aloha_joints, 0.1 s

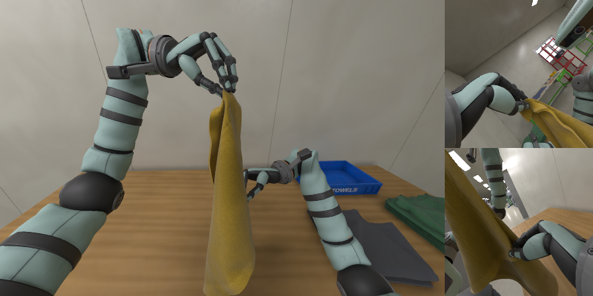R joints 55 21 -2 93 147 -118 76, 422 -50 354, -80 53 -30, 55 84 0, 0, tips 13 31 105, 18 41 105, 6 44 106. L joints 95 23 -3 73 156 -109 9, 400 -6 594, -31 -64 -71, 31 64 -71, 0, tips 14 -30 105, 19 -42 105, 4 -41 106. Torso joints 247. Base. Head 0 18. Camera 155 0 606, 91 0 -42, 0 -100 0
[1.658, 0.405, -0.056, 1.272, 2.723, -1.894, 0.164, 0.00, 0.014, -0.030, 0.105, 0.019, -0.042, 0.105, 0.004, -0.041, 0.106, 0.967, 0.368, -0.030, 1.628, 2.574, -2.055, 1.331, 0.00, 0.013, 0.031, 0.105, 0.018, 0.041, 0.105, 0.006, 0.044, 0.106, 0.247, 0.000, 0.000, 0.000, 0.002, 0.315]

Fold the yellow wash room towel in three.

[1.658, 0.405, -0.056, 1.272, 2.724, -1.894, 0.164, 0.00, 0.017, -0.061, 0.090, 0.014, -0.020, 0.093, 0.004, -0.030, 0.099, 0.969, 0.367, -0.031, 1.626, 2.572, -2.054, 1.331, 0.00, 0.017, 0.064, 0.089, 0.015, 0.021, 0.094, 0.004, 0.032, 0.100, 0.247, 0.000, 0.000, 0.000, 0.003, 0.315]
